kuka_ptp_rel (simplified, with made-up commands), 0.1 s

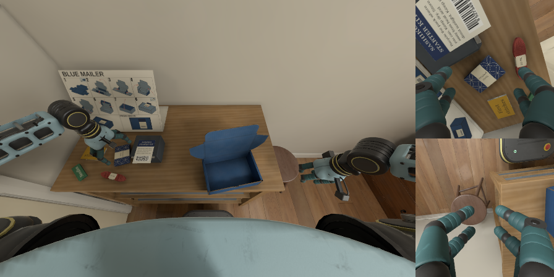R joints 13 119 -50 140 79 -43 -44, 276 -381 911, 9 0 -100, 11 99 0, 30, tips 18 -23 131, 19 23 131, -19 23 131, -19 -23 131. L joints 41 86 -57 116 79 -75 0, 388 384 913, 3 0 -100, -87 50 -3, 96, tips 19 57 131, 19 -56 131, -19 -56 131, -19 56 131. Torso joints 741. Base. Head 0 58. Camera 121 0 1426, 53 0 -85, 0 -100 0

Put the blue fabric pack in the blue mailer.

R: GRIP(30.2)
L: PTP_REL {A1 -0.11, A2 -0.19, A3 0.15, A4 -1.18, A5 0.28, A6 0.19, A7 3.06}
L: GRIP(108.1)
L: SET_thumb({thumb_x 0.0, thumb_y 2.2, thumb_z 0.0})
L: SET_index({index_x 0.0, index_y -2.0, index_z 0.0})
L: SET_middle({middle_x 0.0, middle_y -2.0, middle_z 0.0})
L: SET_ring({ring_x 0.0, ring_y 2.2, ring_z 0.0})
